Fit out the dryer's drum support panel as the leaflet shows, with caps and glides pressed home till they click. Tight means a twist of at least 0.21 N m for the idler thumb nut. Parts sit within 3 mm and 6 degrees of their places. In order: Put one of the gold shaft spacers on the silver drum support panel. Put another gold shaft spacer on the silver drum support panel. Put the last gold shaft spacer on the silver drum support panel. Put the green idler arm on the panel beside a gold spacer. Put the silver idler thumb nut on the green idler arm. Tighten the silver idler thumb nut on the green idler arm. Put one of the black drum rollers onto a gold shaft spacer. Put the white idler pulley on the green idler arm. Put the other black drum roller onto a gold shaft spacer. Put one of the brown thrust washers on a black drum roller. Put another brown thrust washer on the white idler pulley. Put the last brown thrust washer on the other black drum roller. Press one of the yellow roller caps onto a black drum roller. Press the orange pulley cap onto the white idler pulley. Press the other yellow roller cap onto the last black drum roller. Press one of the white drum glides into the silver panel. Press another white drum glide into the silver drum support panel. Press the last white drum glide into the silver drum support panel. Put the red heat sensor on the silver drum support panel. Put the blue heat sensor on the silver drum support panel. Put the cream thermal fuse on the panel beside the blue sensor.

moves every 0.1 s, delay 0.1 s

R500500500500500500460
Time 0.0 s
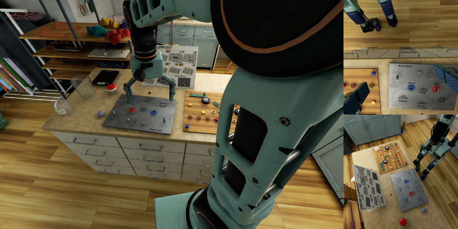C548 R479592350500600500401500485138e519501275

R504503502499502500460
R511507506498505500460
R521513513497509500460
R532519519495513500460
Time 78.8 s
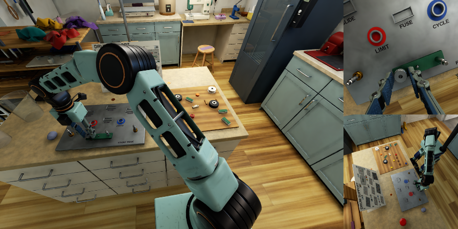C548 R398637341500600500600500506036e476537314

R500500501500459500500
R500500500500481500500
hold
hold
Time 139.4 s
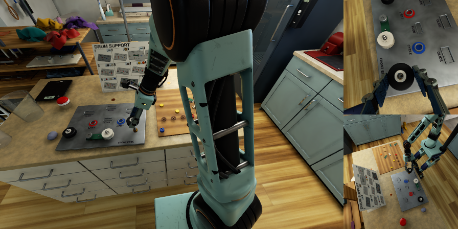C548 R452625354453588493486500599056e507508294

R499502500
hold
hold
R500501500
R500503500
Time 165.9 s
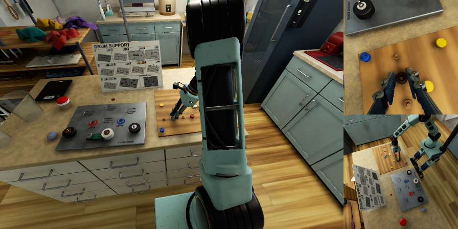C548 R501642375453588493486500599027e517520319

R498484499
R488477495
R475475489
R463479484
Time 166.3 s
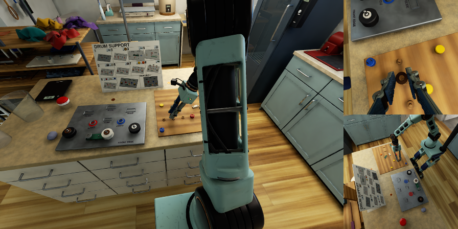C548 R497635374453588494486500599027e517517315

R458485481
R456489481
R455490481
R455491481
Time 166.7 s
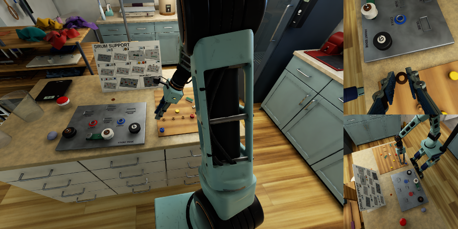C548 R479628366453588493486500599027e513511304

R455491481
R459493482
R463495484
R471499487
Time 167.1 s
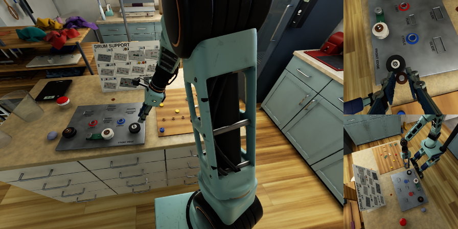C548 R460625357454588493486500599027e509508296

R478503490
R487506494
R494508497
R498505499
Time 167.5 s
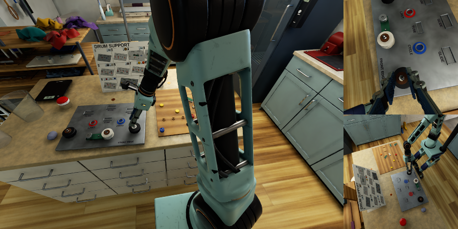C548 R451627353453588493486500599027e506508295

hold
hold
hold
R500502501
R500505500
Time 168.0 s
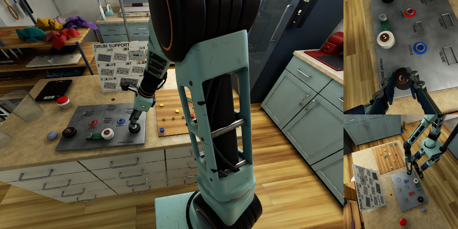C548 R451627353453588493486500599027e506508295

R500506500
R500505500
R500505500
R500506500
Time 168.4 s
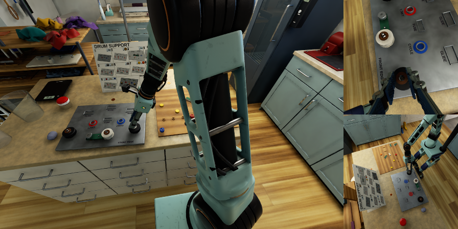C548 R451630353453588493486500599027e505509297

R500506500
R500506500
R500505500e495502501
R500504500
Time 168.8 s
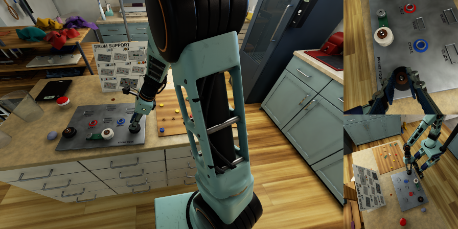C548 R451632353453588493486500599027e504510298

R500503500
hold
hold
hold
R500500500500500500510
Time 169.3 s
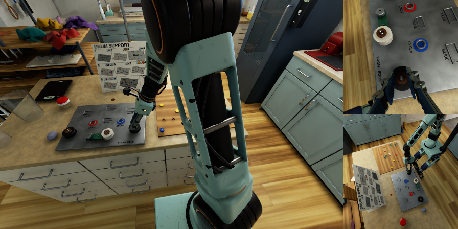C548 R451633354453588493486500599027e503511298

hold
hold
hold
R500496500
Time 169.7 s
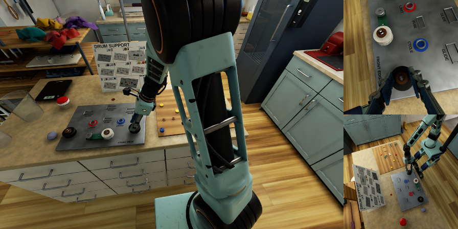C548 R451633354453588493486500599037e503511298

R500489501
R506483509
R515483523
R523488535
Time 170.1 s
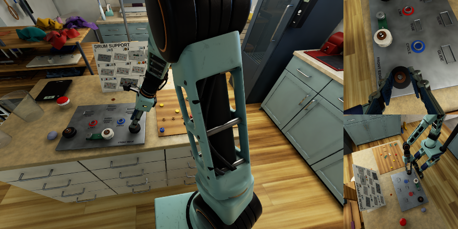C548 R453628357453588493486500599037e505509297

R526496540
R527501542
R528504544
R528504543
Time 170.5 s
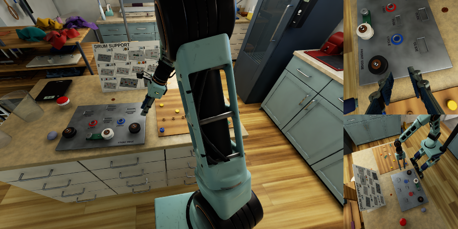C548 R464626374453588493486501599037e506514306

R528504543
R526504541
R524505538
R520506531
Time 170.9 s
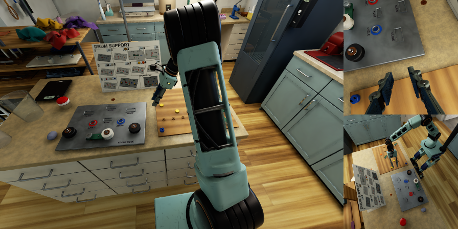C548 R476628393453588492486501599037e508523320

R516509525
R510510517
R505510508
R502507503
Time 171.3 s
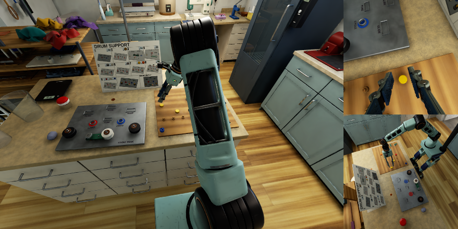C548 R482632402453588493486501599037e511531328

hold
R500500500
hold
hold
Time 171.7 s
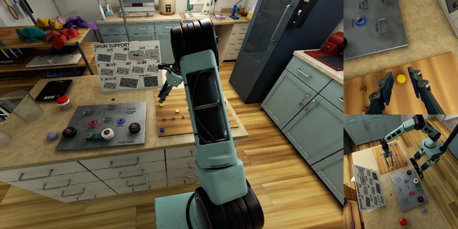C548 R483633403453588493486500599037e511532329

R500504499
R501508498
R501514497
R500517498
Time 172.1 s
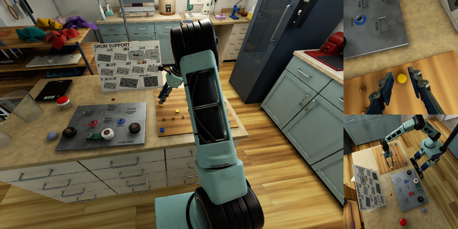C548 R483635402453588493486500599037e511532330

R499517498
R500513499
R501508500
R500505500
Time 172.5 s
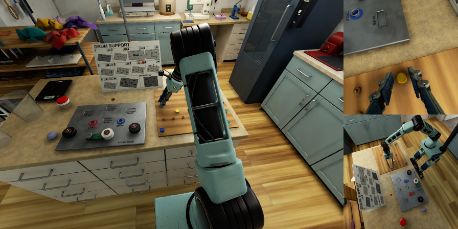C548 R483642401453588493486500599037e511534331

R500503500
hold
hold
R500500500500500499478
hold
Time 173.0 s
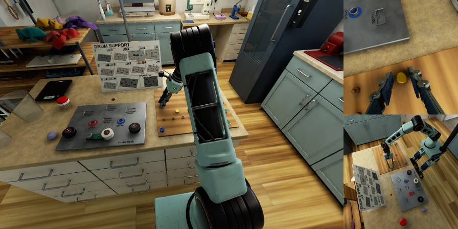C548 R483643401453588493486500599037e511535332

hold
hold
hold
hold
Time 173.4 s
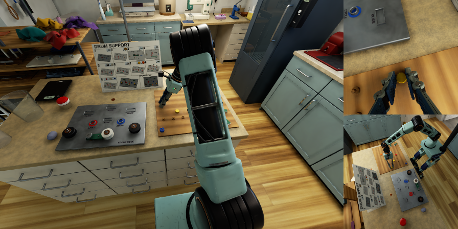C548 R483643401453588493486500599023e510535332

hold
R500500500500500500490
hold
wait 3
R500491500
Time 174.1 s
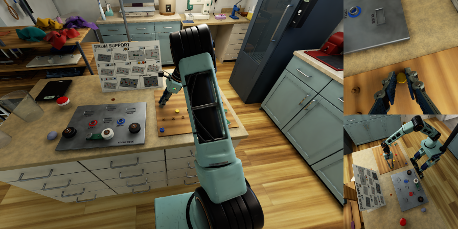C548 R483643401453588493486500599023e510535332

R497481498
R483476491
R467478484e483484481
R456484479
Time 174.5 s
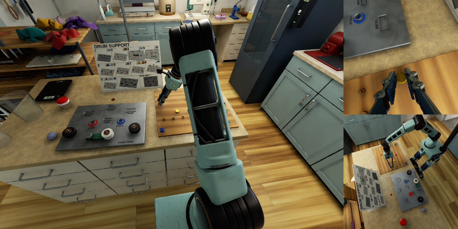C548 R480636400453588494487500599023e509531328

R453490477
R452494477
R451495476
R450495475
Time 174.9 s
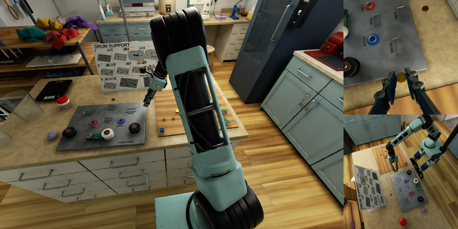C548 R460631390454588493486500599023e501525319

R452494476
R452494477
R450495476
R450495476
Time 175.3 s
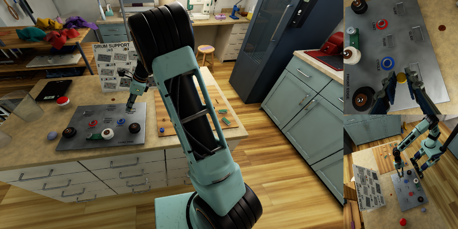C548 R438629379454588493486501599023e493523312

R452495477
R452495476
R452495476
R451495476
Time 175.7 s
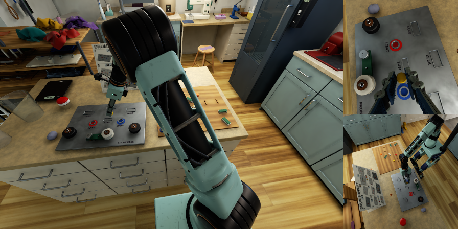C548 R417627369454589493486501599023e486523306

R451494477e478507485
R451494476
R451495476
R454496478
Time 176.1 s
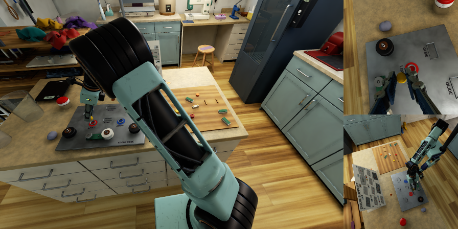C548 R395624358454589493486501599023e476526300

R458498479
R465501483
R473504487
R483507492
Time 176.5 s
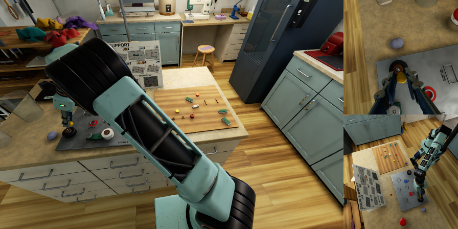C548 R377623349454589493486501599023e468532296

R492508496
hold
hold
R500500500
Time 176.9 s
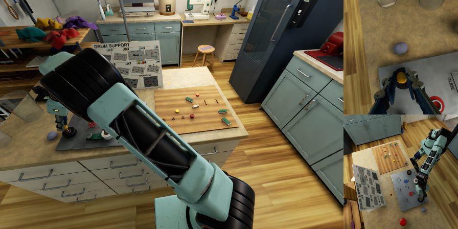C548 R372626346454588493486501599023e465534296

hold
R500501500
R501502500
R500505500
R500506500
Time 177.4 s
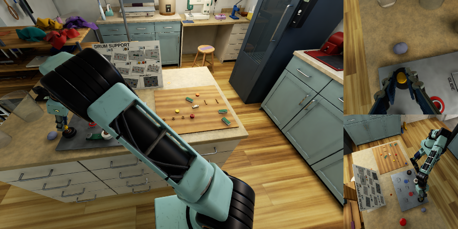C548 R372626346454588493486501599023e465534296

R500506500
R500506500
R500506501
R500505501
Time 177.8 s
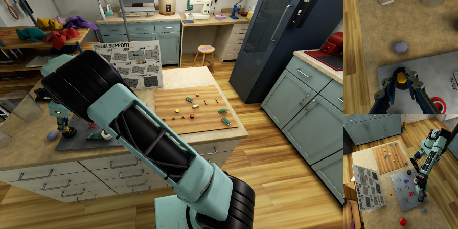C548 R372629346454588493486501599023e464535296

R500505500
R500504500
R500504500
R500506500
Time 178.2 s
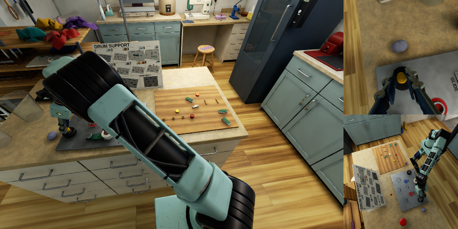C548 R372631346453588493486501599023e464536297

R500507500
R500509500
R500510500
R500511500
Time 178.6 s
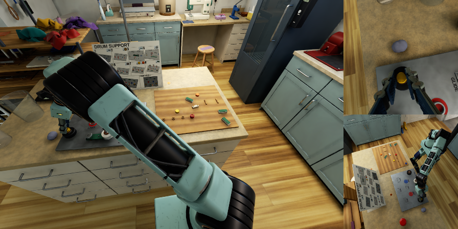C548 R371631347453588493486501599023e464536297

R499501501
R500501500
hold
hold
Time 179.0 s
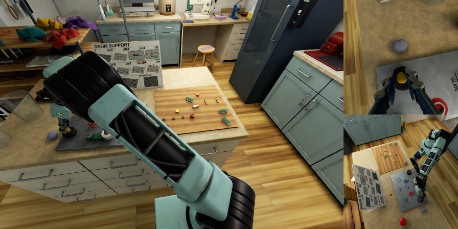C548 R372631346454588493486501599023e464536297

hold
hold
R500500500
R500498500
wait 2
R500498500500500500510
hold
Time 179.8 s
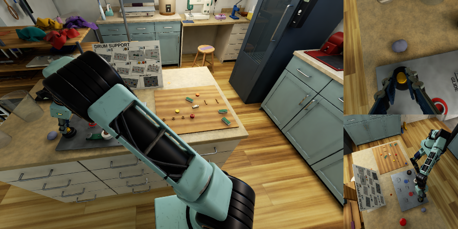C548 R372631346454588493486501599023e464536297

hold
hold
R501496500
R501487500
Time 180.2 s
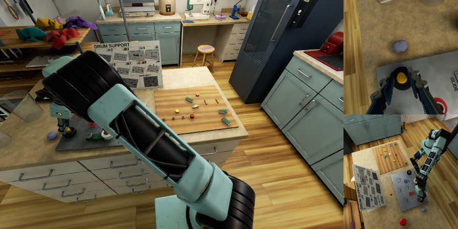C548 R372631346454588493486501599033e464536297

R510481505500500500505
R525481512500501500500
R539486519
R545494521500501500500
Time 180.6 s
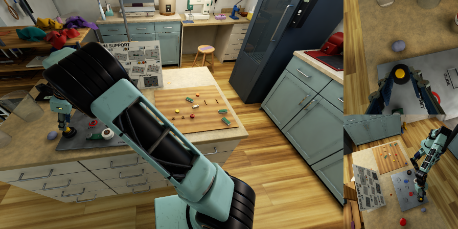C548 R377624349454588493487501599038e469531296

R546500522
R547501522500501499500
R547501523
R547502523500501499500
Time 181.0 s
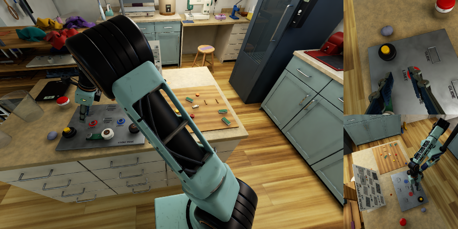C548 R397622358453588494489500599038e479524300

R547503522
R548503522499501500500
R548502523
R546502522500501499500e513498508
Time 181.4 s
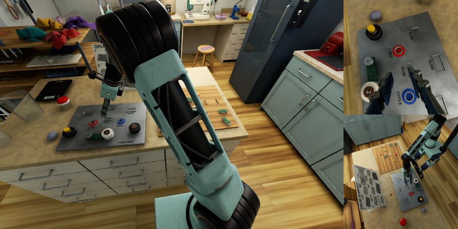C548 R418623369453588495490500600038e488520304

R547502522500501499500
R546501522
R547502523500501500500
R547502522
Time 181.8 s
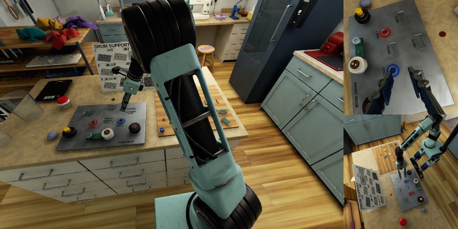C548 R439624379453588496491500600038e495520309

R547502522500501499500
R547502523500502499500
R546503522
R546502522500501500500
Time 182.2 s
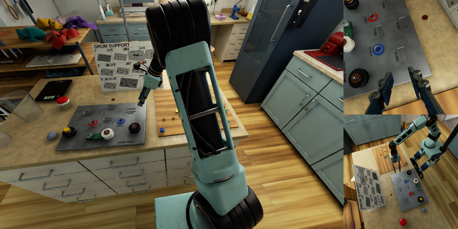C548 R460625389453588497493500600038e502521315

R547502522
R547502523500501500500
R548502523
R548502523500501500500e515514518
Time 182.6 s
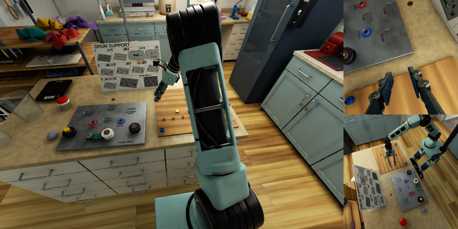C548 R480625399453588497495500600038e510525322

R546502522500502500500
R546503522
R547502522501501500500
R547502523501501500500
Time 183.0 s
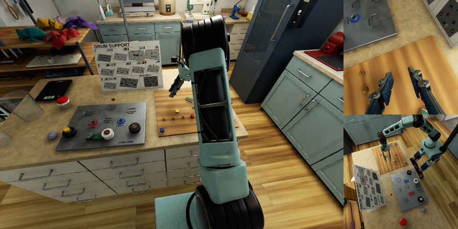C548 R501626409453588498496501600038e518532331

R547502523
R546503522500501500500
R545503521500502500500
R542503520
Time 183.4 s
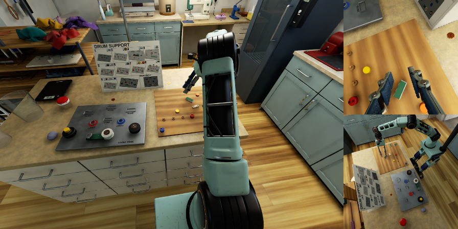C548 R522627419452588498497500600038e530543339

R536505518501501500500
R528508514
R520510510
R510510506
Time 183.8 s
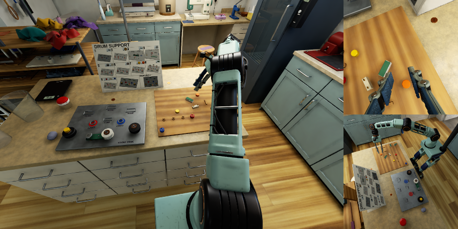C548 R538629426453588499499500600038e542557345

R504507502
R501503501
hold
R500500500
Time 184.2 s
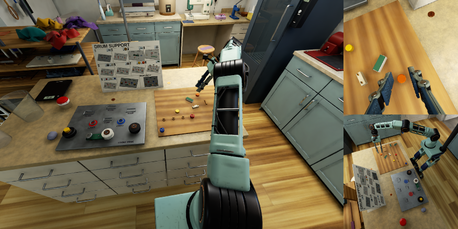C548 R541632428452588500499500600038e545561346

hold
R500502500
R500505499
R500511498
